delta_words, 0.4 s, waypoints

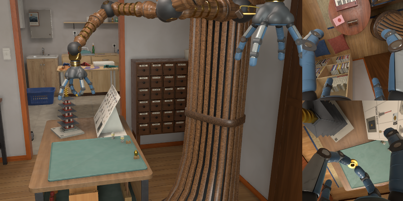R -452 434 1794, 0 100 -1, 69 -1 -72, 21, tips 0 -20 163, 115 0 177, 1 20 163, -115 0 177. L 393 114 1006, 0 100 0, -72 0 70, 195, tips 0 110 179, 110 0 179, 0 -110 179, -110 0 179. Base. Camera 721, 0 25 97, 100 -1 0

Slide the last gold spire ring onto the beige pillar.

R left 66 up 61 away 79 tipaway 0 close 14t500504497i501500500m499493495r500500500 L right 0 tipaway 0 B500500500
